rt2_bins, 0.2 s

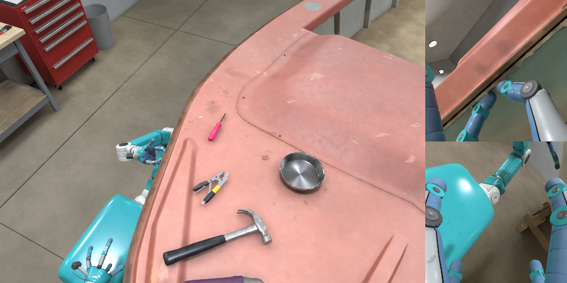R 170 -66 1101, -25 90 -35, 97 22 -13, 126, tips 0 -73 123, 72 0 123, 0 72 123, -72 0 123. L 190 319 1230, 94 7 32, 8 -100 0, 4, tips 0 9 123, 94 0 110, 0 -9 122, -91 0 113. Camera 641 -200 2170, -26 56 -79, 91 42 0

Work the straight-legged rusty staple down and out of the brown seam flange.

0 128 128 128 128 128 128 0 128 128 128 128 128 128 128 128 128 128 128 128 128 128 128 128 128 128 241 128 128 128 128 128 128 128 128 128 128 128 128
